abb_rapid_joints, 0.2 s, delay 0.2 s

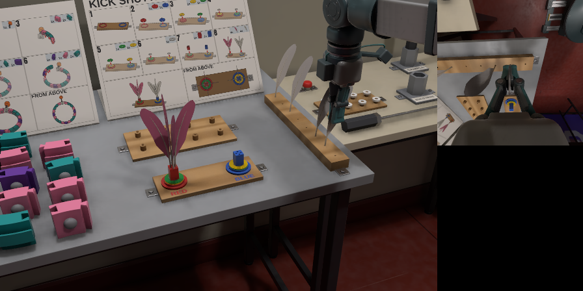R joints -8 83 96 93 0 -83 -82, 687 92 91, 0 0 -100, -100 0 0, 0. Torso joints 691. Base. Camera -84 603 585, 81 -26 -53, -33 -94 -3
MoveAbsJ [-8.3,82.7,96.3,92.6,-0.2,-82.8,-81.6], vmax, fine, tool0;
g_MoveTo 0.0;
Set_torso [691.4];
Set_base [0.0,0.0,0.0];

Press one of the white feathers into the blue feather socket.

MoveAbsJ [-8.3,84.8,95.1,91.4,-0.2,-84.9,-81.6], vmax, fine, tool0;
Set_base [-0.2,0.0,0.0];
